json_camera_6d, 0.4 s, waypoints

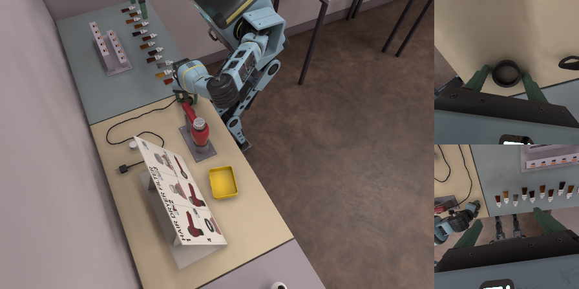R -319 -557 1279, 1 54 84, -52 -72 46, 110. L -143 -211 1498, 1 53 85, -99 -11 7, 73. Base. Camera 1165, -1 -54 -84
{"right": {"position": [-0.319, -0.557, 1.279], "rotation": [-0.854, 0.443, -0.274, -0.521, -0.719, 0.460], "gripper": 0.110}, "left": {"position": [-0.143, -0.211, 1.498], "rotation": [-0.127, 0.840, -0.527, -0.992, -0.105, 0.072], "gripper": 0.073}, "base": [0.000, 0.000, 0.000]}

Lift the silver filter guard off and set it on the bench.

{"right": {"position": [-0.319, -0.556, 1.279], "rotation": [-0.854, 0.443, -0.274, -0.521, -0.719, 0.460], "gripper": 0.110}, "left": {"position": [-0.143, -0.236, 1.452], "rotation": [-0.126, 0.840, -0.527, -0.992, -0.105, 0.071], "gripper": 0.064}, "base": [0.000, 0.000, 0.000]}
